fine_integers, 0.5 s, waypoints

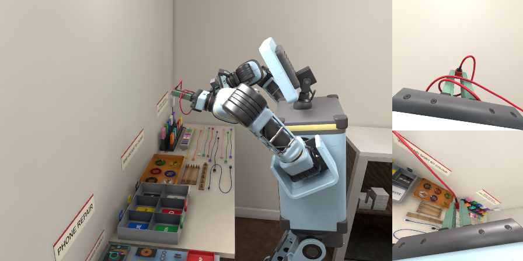R 454 -197 487, 81 -13 -57, 41 -57 71, 9. L 497 157 572, 97 9 21, 9 -100 -1, 15. Base. Camera 83 1283 872, 26 -90 -35, -96 -29 3
45372,-19698,48738,21671,10285,10319,936,49676,15747,57190,-19279,-840,-23820,1457,0,0,0

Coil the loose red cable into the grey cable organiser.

45358,-19789,48865,21652,10274,10332,0,49697,15553,57397,-19104,-1022,-23962,0,14,-15,0
